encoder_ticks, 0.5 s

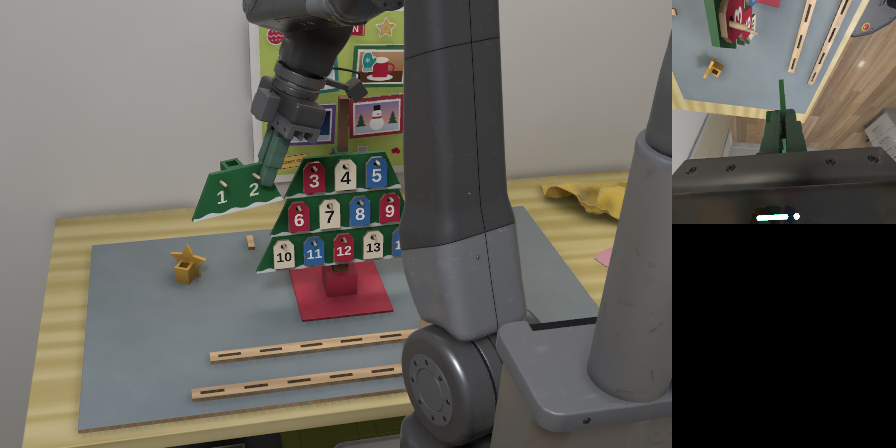R joints -18 24 86 23 71 84, 473 162 279, -11 36 -93, -96 -29 0, 5. Torso joints 504. Base. Camera -545 274 838, 83 -17 -53, -19 -98 1
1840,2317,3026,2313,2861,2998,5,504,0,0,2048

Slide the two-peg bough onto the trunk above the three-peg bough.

1997,2269,2942,2303,2996,3014,0,504,0,0,2048
